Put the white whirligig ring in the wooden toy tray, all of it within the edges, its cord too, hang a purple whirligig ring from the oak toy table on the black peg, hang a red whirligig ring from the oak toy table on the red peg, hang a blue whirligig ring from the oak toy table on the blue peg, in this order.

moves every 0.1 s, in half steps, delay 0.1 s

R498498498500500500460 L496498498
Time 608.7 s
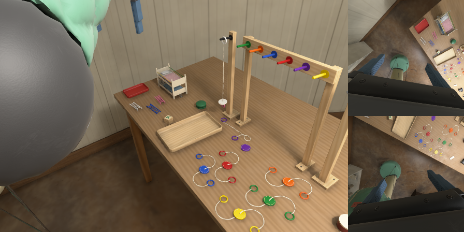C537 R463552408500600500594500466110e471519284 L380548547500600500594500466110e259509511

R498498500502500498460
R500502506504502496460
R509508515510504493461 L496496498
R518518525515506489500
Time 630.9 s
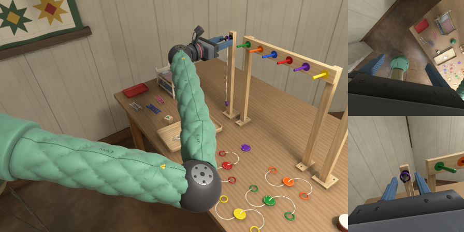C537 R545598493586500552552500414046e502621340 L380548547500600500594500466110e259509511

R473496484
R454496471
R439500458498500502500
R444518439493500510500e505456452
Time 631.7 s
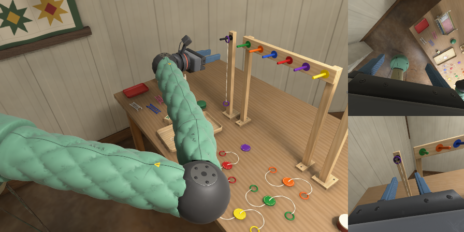C537 R531608474584518551552500415046e504591318 L380548547500600500594500466110e259509511

R504560434480502531500e494370472
R504560432482500531500e488382473
R503570426480500533500e483398477
R505566422480500535500e481414479
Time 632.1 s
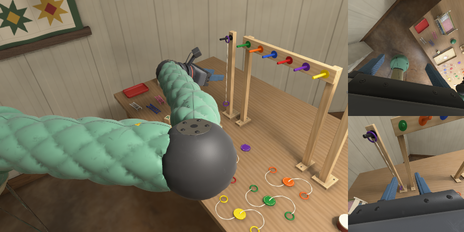C537 R533622461578540547552500414046e502567313 L380548547500600500594500466110e259509511

R501574424478500535500e483432489
R503568424478500533500
R503572426478500533500
R503570426480500535500
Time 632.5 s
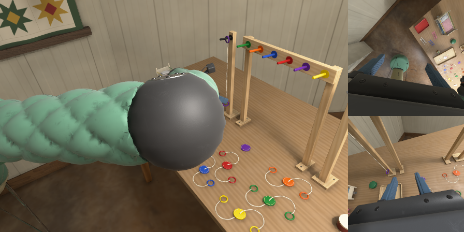C537 R534637445565565539552500414046e496546309 L380548547500600500594500466110e259509511

R503568426480500535500
R503568424478500533500
R503572422478500533500
R501570424480500535500
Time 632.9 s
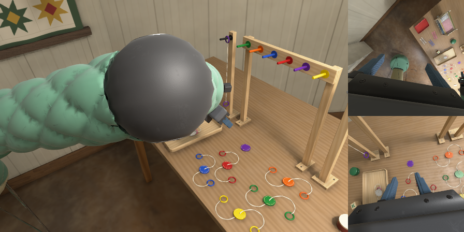C537 R536655427543586526552500414046e493534311 L380548547500600500594500466110e259509511

R503568424480500535500
R503570424478500533500
R501570426478500533500
R502566430480500531500
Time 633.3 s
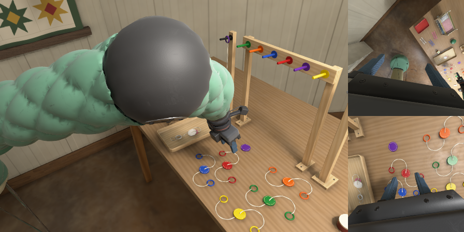C537 R537669413523596514552500414046e494533313 L380548547500600500594500466110e259509511

R502556438484500527500
R499540454487500521500
R498524468491500515500
R497512482
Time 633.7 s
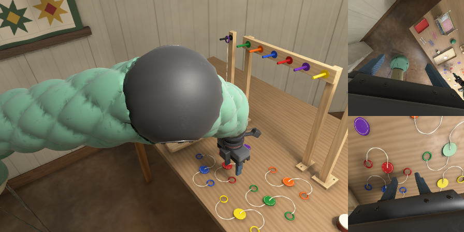C537 R538682400503600502552500414046e496541313 L380548547500600500594500466110e259509511

hold
R498496498500500500500
hold
hold
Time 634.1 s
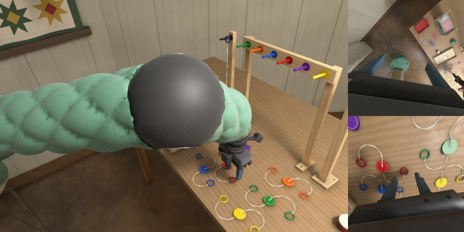C537 R538684398500600500552500414046e497543313 L380548547500600500594500466110e258509511

R498500500
R496508500
R494520502
R494532504
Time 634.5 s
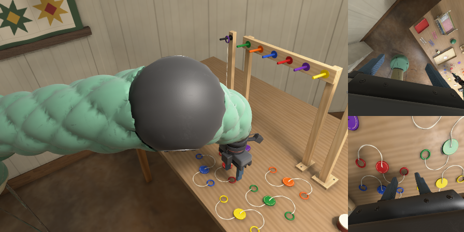C537 R538685398499600500552501414046e497544313 L380548547500600500594500466110e259509511

R496536504
R496530500
R496522498
R498512498500500498500
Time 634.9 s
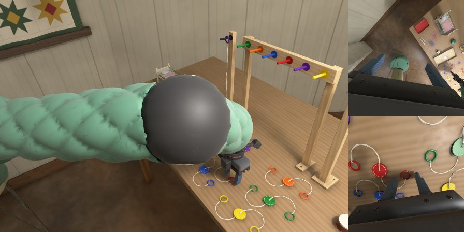C537 R537694399499600500552500414046e499552313 L380548547500600500594500466110e259509511

R498506500
hold
hold
R498496498
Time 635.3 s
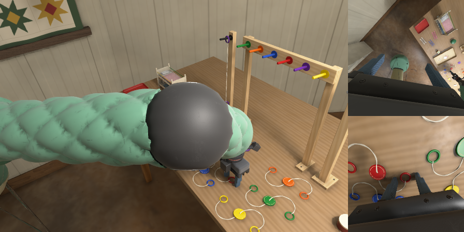C537 R537696399500600500552500414046e500553314 L380548547500600500594500466110e258509511

hold
R498496498500500500460
R498496498500500500460
R498496498500500500460
R498496498500500500470
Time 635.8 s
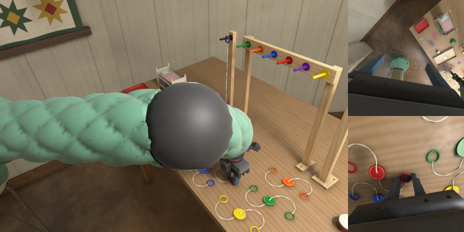C537 R537696399500600500552500414030e500553314 L380548547500600500594500466110e259509511

hold
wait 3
R496488500
R496478500
R498462500500500498500
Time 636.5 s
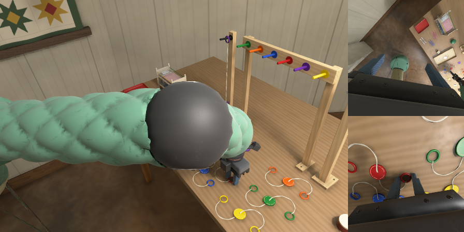C537 R537695399500600500552500414029e500553313 L380548547500600500594500466110e259509511

R498446502502500496500
R497432510507498488500e488452503
R497422518513500479500
R498418524516500473500
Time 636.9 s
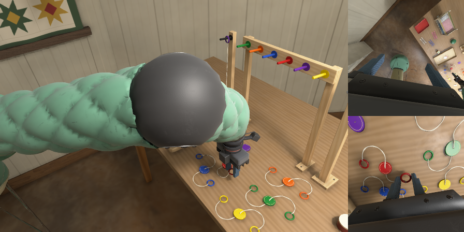C537 R537681402509599505552499415029e496538314 L380548547500600500594500466110e258509511

R500418526520500469500
R500418528520500467500
R498416530522500467500
R498418530520500469500
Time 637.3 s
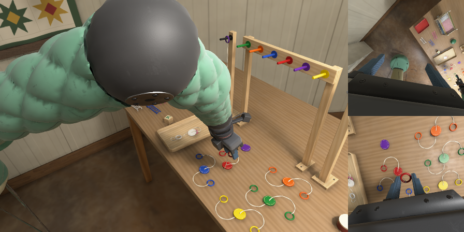C537 R537666407529594517552499414029e490526313 L380548547500600500594500466110e259509511

R498416528520498467500
R500416528520498467500
R498414530522500467500
R498416530522500467500
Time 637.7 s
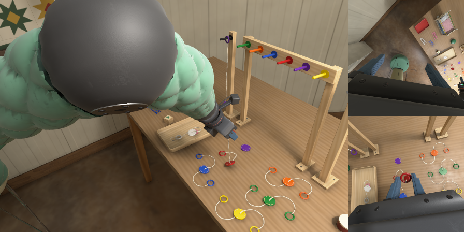C537 R538648414550581531552500415029e485522304 L380548547500600500594500466110e259509511

R498418528520500465500
R500418528520500465500
R500416530520500467500
R502416528520500467500
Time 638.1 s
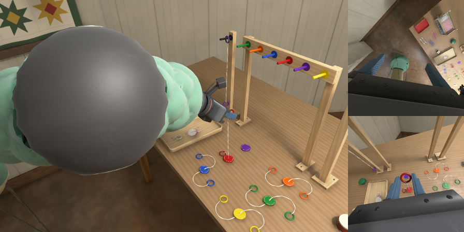C537 R538631420568561542552500415029e482528293 L380548547500600500594500466110e259509511

R506416526520500465500e511538491
R517424521520500467500e514536495
R533430514518500469500
R550434505518500471500
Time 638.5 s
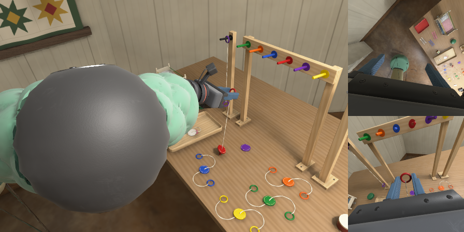C537 R541614426579536549552500415029e482533288 L380548547500600500594500466110e259509511

R562438500516500473500
R568446496514500473500
R568450494514500475500
R560456492513500479500
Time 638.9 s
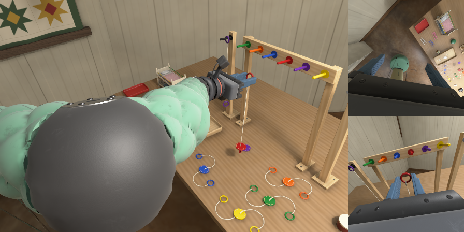C537 R555602426584514552552500415029e483539286 L380548547500600500594500466110e259509511

R546464495511502483500
R530474496507502488500
R518482497503500492500
R506488498502500496500
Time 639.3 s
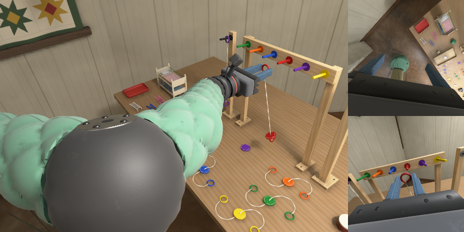C537 R564596425585501552552500415029e484544285 L380548547500600500594500466110e259509511

R500494498
hold
hold
hold
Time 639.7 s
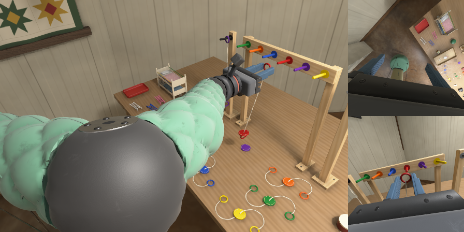C537 R565596425585500552552500415029e484544285 L380548547500600500594500466110e259509511

hold
R506494502
R514494507
R527494512e522522527
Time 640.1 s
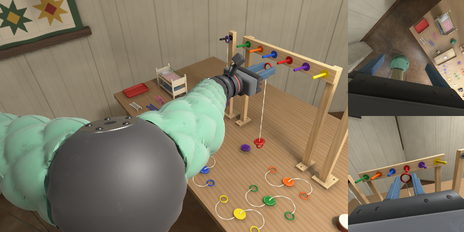C537 R566596426585500552552500415029e484544285 L380548547500600500594500466110e259509511

R535496518e524524529
R537498520
R533498520
R529500518
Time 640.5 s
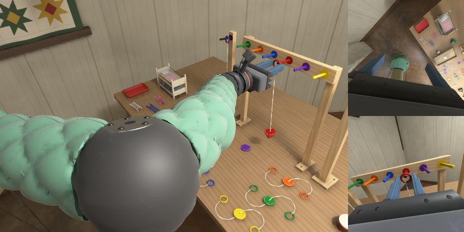C537 R575596431586500552552500414029e488549290 L380548547500600500594500466110e259509511

R527502518
R523504515
R513506509
R504502502
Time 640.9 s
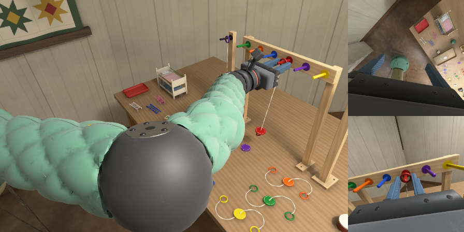C537 R581598434585500552552500415029e491553293 L380548547500600500594500466110e259509511

hold
hold
hold
hold
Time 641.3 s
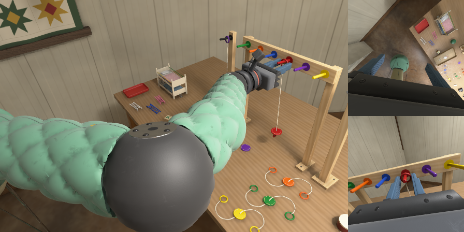C537 R581598434585500552552500415029e491553294 L380548547500600500594500466110e259509511

R496498498500500500517
hold
hold
hold
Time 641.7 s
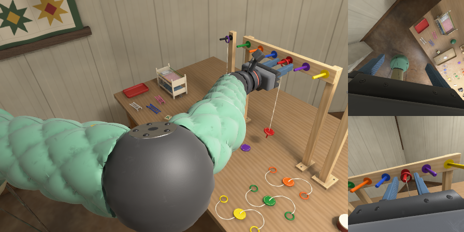C537 R581598434585500552552500415047e492554294 L380548547500600500594500466110e259509511

hold
hold
hold
R498494498
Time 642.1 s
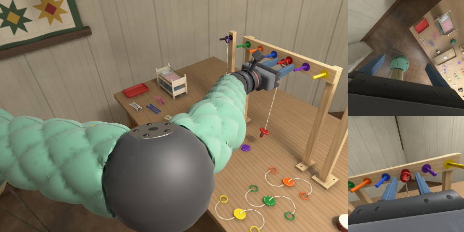C537 R581598434585500552552500415046e491554294 L380548547500600500594500466110e259509511

hold
R496494500
hold
hold
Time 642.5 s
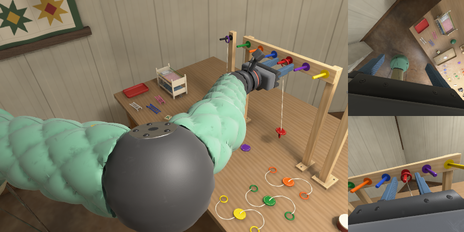C537 R581598434585500552552500415046e492554294 L380548547500600500594500466110e259509511

hold
hold
hold
hold
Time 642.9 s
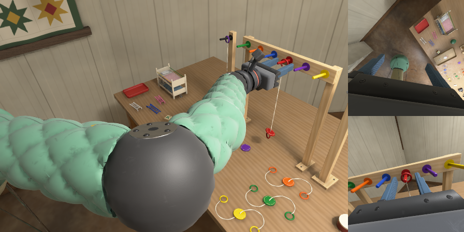C537 R581598434585500552552500415046e492554294 L380548547500600500594500466110e259509511

hold
R487496491
R473496484
R452494471
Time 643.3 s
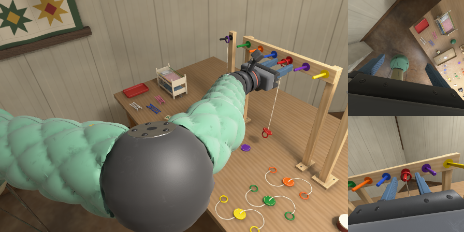C537 R579598433585500552552500415046e491553293 L380548547500600500594500466110e259509511

R435498462500500502500
R427518457495500510500
R429542456487500521500
R440560464484500527500
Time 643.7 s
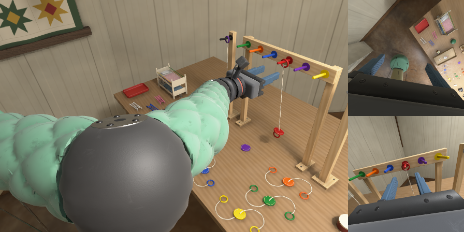C537 R566601425585506552552500415046e486545287 L380547547500600500594500466110e258509511

R450570471480500531500e493460510
R458572475480500533500e497460520
R456572475480500535500
R454572473478500535500
